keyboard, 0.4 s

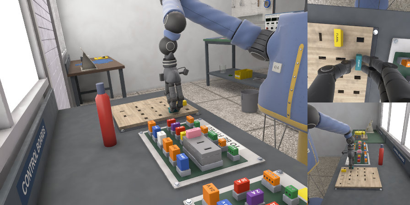R 52 342 1013, 0 100 0, 31 0 -95, 13, tips 0 -19 176, 15 17 178, -15 17 178. Base. Camera 1330, -3 30 95, 99 11 0

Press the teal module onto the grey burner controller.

> r4 s1 x13 thumb 0 17 -9 index 0 -14 -6 middle 0 -14 -6
